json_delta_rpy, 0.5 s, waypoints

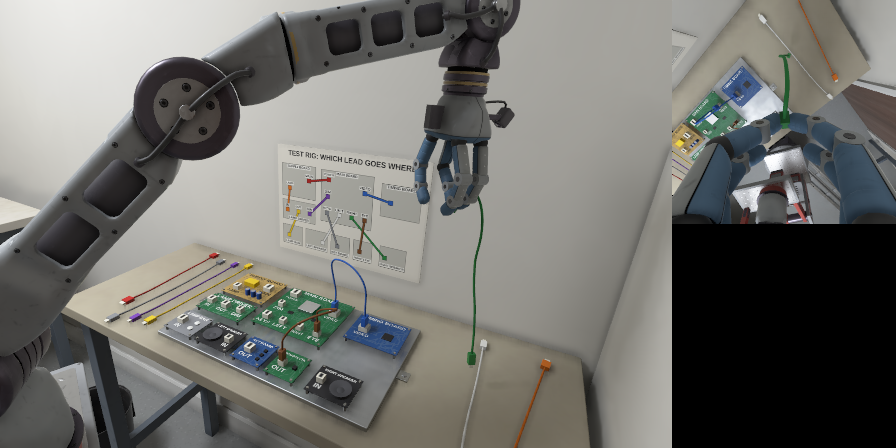R 901 -246 369, -4 1 -100, -27 -96 0, 2, tips 18 -8 145, 18 11 145, -18 28 147, -18 -27 147. Base. Camera 435 -581 531, 57 74 -35, 80 -60 3

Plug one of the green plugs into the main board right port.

{"arm": {"position": {"x": -56.6, "y": 144.8, "z": -124.5}, "rotation": {"roll": 1.4, "pitch": -4.9, "yaw": 7.0}, "grip": 0.00, "thumb": {"thumb_x": -0.1, "thumb_y": 33.5, "thumb_z": -24.6}, "index": {"index_x": 0.0, "index_y": -46.0, "index_z": -36.9}, "middle": {"middle_x": 0.0, "middle_y": 0.1, "middle_z": -0.1}, "ring": {"ring_x": 0.0, "ring_y": -0.2, "ring_z": 0.1}}}
